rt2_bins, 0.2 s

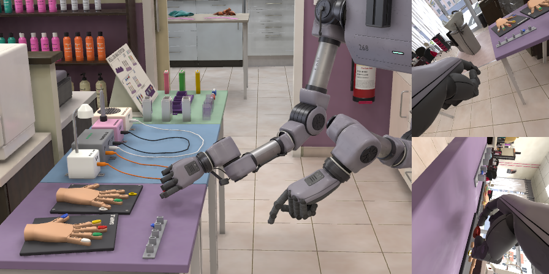R 638 -320 38, 49 -68 -54, 84 53 10, 11, tips 15 27 109, 22 61 109, 5 45 64, -12 43 57, -28 39 52. L 597 212 124, 5 -12 -99, -91 41 -9, 0, tips 27 -83 88, 26 -110 121, 5 -41 64, -11 -37 59, -27 -37 55. Base. Camera 1509 1147 739, -55 -78 -30, -81 58 -2

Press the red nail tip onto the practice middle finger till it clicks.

0 128 129 126 117 118 126 255 128 128 128 128 128 128 128 128 128 128 128 128 128 128 128 128 128 128 128 128 128 255 128 128 128 128 128 128 128 128 128 128 128 128 128 128 128 128 128 128
